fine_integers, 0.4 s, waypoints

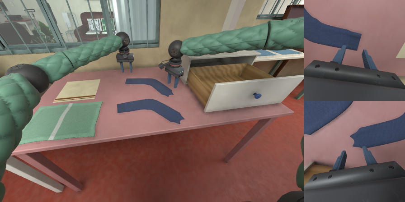R 755 -235 87, 0 0 -100, 90 43 0, 50. L 966 48 93, 0 0 -100, 14 99 0, 50. Base. Camera 148 -14 494, 75 -11 -66, -15 -99 0
75488,-23479,8701,-16757,-26567,58,5000,96553,4850,9256,-2180,-31339,-16,5000,0,0,0

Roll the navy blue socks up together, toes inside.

75597,-22821,2411,-16757,-26557,50,5000,96777,5384,2392,-2181,-31328,-37,5000,0,0,0
